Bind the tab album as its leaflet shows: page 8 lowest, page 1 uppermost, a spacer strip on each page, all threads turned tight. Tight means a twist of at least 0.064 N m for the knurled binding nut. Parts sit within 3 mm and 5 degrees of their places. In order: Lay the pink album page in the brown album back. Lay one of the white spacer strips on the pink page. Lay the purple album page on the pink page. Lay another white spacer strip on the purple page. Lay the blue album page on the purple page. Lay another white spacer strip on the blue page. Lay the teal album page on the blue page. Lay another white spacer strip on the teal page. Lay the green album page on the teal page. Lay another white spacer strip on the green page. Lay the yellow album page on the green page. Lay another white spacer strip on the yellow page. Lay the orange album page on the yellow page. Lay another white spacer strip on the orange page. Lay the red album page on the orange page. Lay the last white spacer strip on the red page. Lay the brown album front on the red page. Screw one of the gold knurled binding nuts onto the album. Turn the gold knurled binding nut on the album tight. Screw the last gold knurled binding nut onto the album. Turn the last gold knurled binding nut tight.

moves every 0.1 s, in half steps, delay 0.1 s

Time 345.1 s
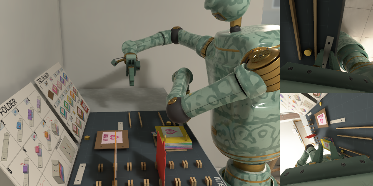C515 R491573566506564423495577564022e551522640 L547616551500600500600500492019e533574482

L485420463500476500500
L474428438500458500500
L465448421500448498500
L464466415498444498500e462456417
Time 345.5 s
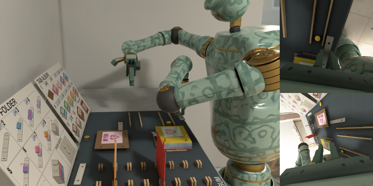C515 R491573566506564423495577564022e551522640 L541601538500600501597500523019e522562472

L464476415498442498500e470464414
L466480415498442500500e476464412
L468484414498442500500e482466411
L474488416498442498500e490468413
